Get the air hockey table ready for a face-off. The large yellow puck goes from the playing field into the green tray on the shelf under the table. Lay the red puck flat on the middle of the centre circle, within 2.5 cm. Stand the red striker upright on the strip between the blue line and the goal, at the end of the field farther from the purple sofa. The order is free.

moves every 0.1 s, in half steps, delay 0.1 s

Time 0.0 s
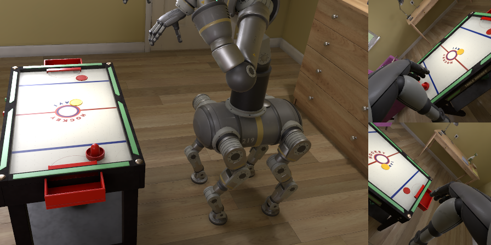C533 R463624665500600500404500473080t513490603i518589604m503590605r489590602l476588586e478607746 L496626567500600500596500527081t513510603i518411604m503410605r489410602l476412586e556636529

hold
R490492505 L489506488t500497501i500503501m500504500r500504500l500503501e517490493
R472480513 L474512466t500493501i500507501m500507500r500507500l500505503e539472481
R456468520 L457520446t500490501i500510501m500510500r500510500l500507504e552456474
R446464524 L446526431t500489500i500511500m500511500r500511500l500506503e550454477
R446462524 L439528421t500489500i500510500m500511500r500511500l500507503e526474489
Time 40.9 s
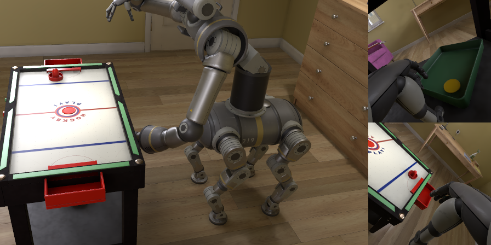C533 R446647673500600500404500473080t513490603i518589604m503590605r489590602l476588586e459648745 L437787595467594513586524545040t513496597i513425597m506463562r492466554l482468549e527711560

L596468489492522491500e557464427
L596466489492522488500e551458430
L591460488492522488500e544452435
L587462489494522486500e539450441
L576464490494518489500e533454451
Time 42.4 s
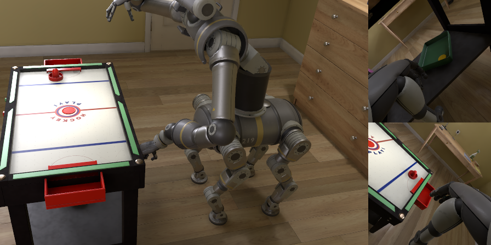C533 R446647673500600500404500473080t513490603i518589604m503590605r489590602l476588586e459648744 L480771589489599508599510510040t513496597i512425597m506463562r492466556l482467550e549691532

hold
hold
hold
hold
hold
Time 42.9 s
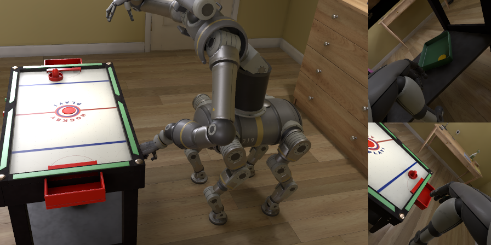C533 R446647673500600500404500473080t513490603i518589604m503590605r489590602l476588586e459648744 L480771589489599508599510510040t513496597i512425597m506463562r492466556l482467550e549691532

done
